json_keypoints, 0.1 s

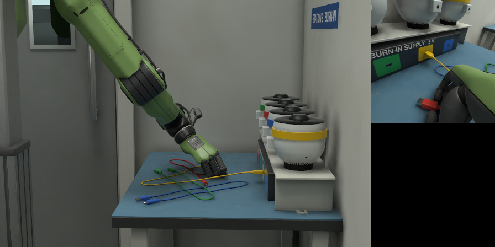R 257 -567 -4, 22 -39 -89, -87 -48 0, 11, tips 18 28 106, 18 66 107, 7 43 74, -10 41 66. Base. Camera -1367 -543 406, 99 4 -16, 4 -100 -1
{"arm": {"points": [231.0, -520.4, 103.4, 270.6, -559.7, -4.0, 243.1, -575.0, -3.9], "thumb": [18.0, 28.3, 106.0], "index": [17.7, 66.2, 107.5], "middle": [6.6, 43.1, 74.5], "ring": [-9.9, 40.6, 65.8]}, "base": [0.0, 0.0, 0.000]}

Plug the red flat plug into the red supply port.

{"arm": {"points": [230.1, -520.8, 100.4, 266.8, -561.4, -7.1, 244.8, -573.6, -7.1], "thumb": [17.0, 32.2, 106.1], "index": [17.7, 61.2, 107.5], "middle": [6.6, 43.1, 74.2], "ring": [-9.9, 40.6, 65.9]}, "base": [-0.1, 0.0, 0.000]}
